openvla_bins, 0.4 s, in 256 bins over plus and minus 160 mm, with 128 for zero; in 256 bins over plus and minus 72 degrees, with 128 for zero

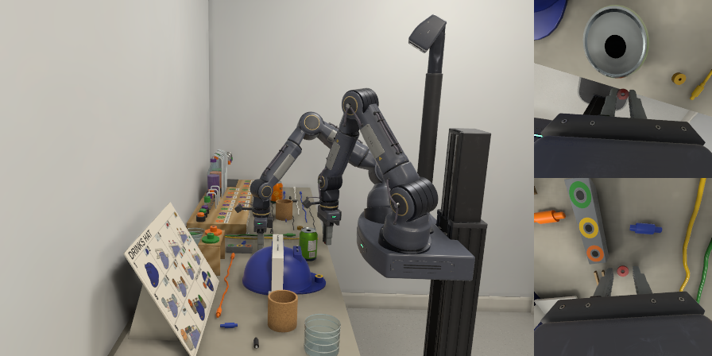R -24 260 1752, -2 98 22, 5 -22 98, 35. L 220 228 1675, -2 98 22, -21 -21 95, 21. Base. Camera 648, 2 -98 -22

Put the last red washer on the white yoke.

128 129 129 128 128 128 74 128 128 128 128 128 128 43 128 128 128
